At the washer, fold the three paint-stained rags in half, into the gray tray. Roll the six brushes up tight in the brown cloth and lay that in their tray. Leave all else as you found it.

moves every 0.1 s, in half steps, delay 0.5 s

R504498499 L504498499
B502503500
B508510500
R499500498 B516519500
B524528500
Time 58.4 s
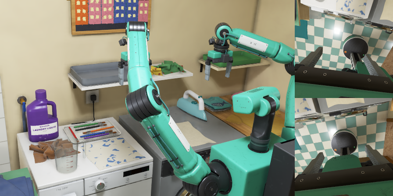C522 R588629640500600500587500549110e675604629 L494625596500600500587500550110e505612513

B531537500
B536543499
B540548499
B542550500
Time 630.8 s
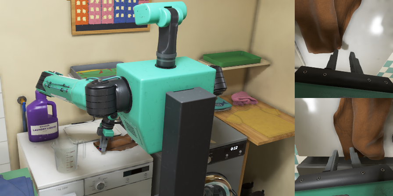C522 R495740679498600499436499577030e587667686 L451742653481598492539500408030e400636610

R501502497503502501500 L499500498502496499500
R502506499 L499504498503492497500
R504510499503502501500 L500508500504488494500
R506512500503504501500 L500510500506484494500
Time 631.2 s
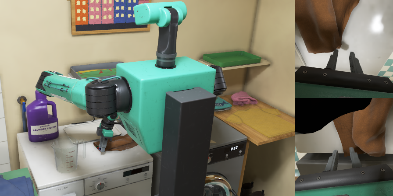C522 R497740681501600500436501577030e587666687 L451742652481598492538500407030e400635610

R506512500503504501500 L498510501507484496500
R504510501 L498510501505490496500
R504510499501502502500 L500508500503496497500
R502510499 L499512498
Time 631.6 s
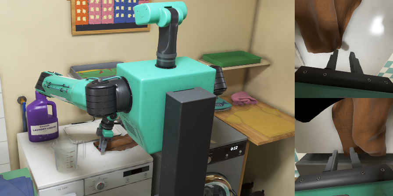C522 R498741681500600501437500577030e588667686 L451743653482598493541501409030e400636609

R500506500 L497512499
R499504498 L496512501
R500500500 L500500500500500500500
hold
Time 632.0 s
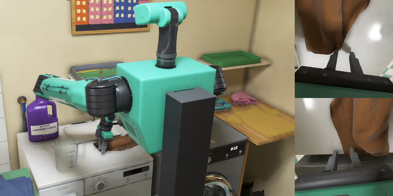C522 R499744681499600502438498579030e589668686 L450744653486599496550503413030e398638607

hold
R501496496
hold
hold
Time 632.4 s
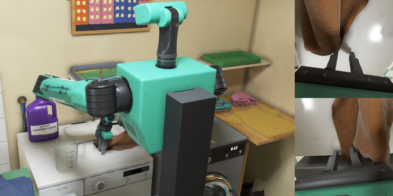C522 R499746681499600502439498579030e589668685 L450746653486599497550504413030e398639607

hold
hold
L499496498
L501494497
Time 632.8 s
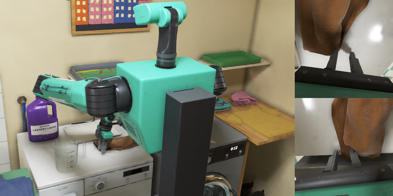C522 R499745681499600502439498579030e590668685 L450744654486599497550504413030e398639607

L504492499
L506490500499500498497
L509486501
L511486503499500498497
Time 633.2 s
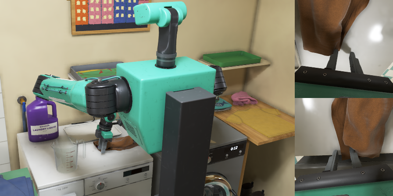C522 R499745681499600502439498579030e590668685 L450744654486599496550504413030e398639607

L518488505501502497500
L523490507505502496497
L528490510507500496500
L531492511505500496497
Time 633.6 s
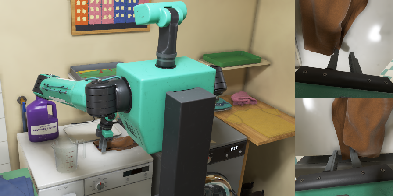C522 R499745681499600502439498579030e589668685 L451743654487599496550503413027e398638607

L529496512505500496500
R499500498 L527498512505500496497
R499502498 L526500510505500496500e514502512
L526502510503500497497
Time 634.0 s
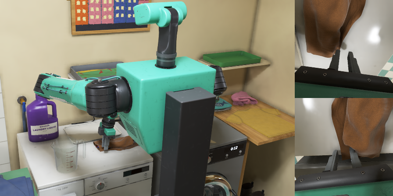C522 R499745681499600502439498579030e589668685 L455741656489599498549504413021e398638608

R501500497 L524502509503500497500
R501500497 L520502508503500497497
R499500498 L514502506
L509500501502500499497
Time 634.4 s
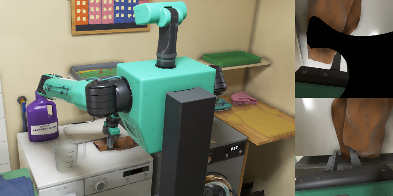C522 R499746681499600502439498579030e589668685 L461740659492600502550506413015e401639610

hold
hold
L499498498
hold
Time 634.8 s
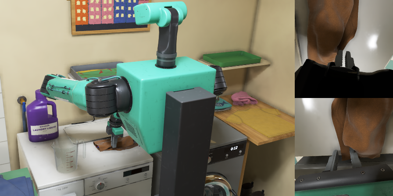C522 R499746681499600502439498579030e589669685 L466741661494600504550507413008e404640612

hold
L499502498
L500504500
L502506499
L503506501
L501508502
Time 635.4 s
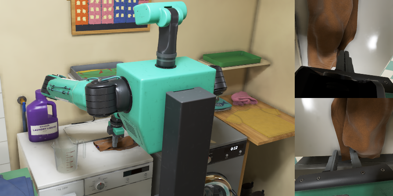C522 R499746681499600502439498579030e589669685 L467741662494600504550507414000e404640612

L501508502
L503510501
L502510499
L500508500
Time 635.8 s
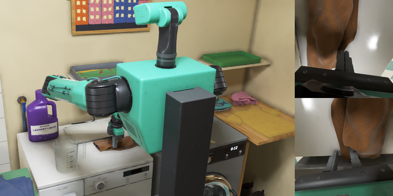C522 R499746681499600502439498579030e589669685 L467742662494600504550507413000e405641612

L498508501
L496504501
L495502504
L496500506
